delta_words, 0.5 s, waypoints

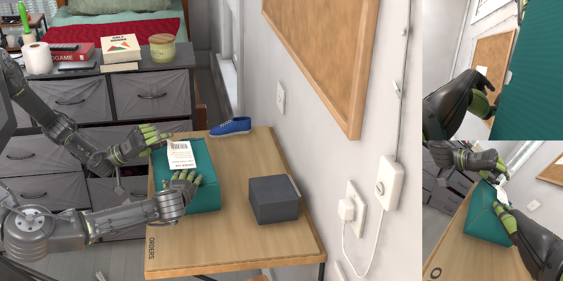R -116 790 984, 7 93 36, 7 -37 93, 30, tips 56 104 75, 27 144 96, 5 154 101, -18 145 97, -40 124 85. L -156 680 1170, 92 -3 40, -22 79 57, 23, tips 15 -18 124, 15 -67 125, 7 -44 72, -10 -40 66, -22 -39 60. Base. Camera 836, -2 51 86, 100 4 0

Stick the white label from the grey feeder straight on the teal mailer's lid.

R down 4 near 2 tipnear 1 close 5t500500500i500497503m499494507r500497502l500501499 L left 11 up 14 away 22 tipaway 0 close 4t497496501i500500500m500500501r500500500l500500500 B500500499
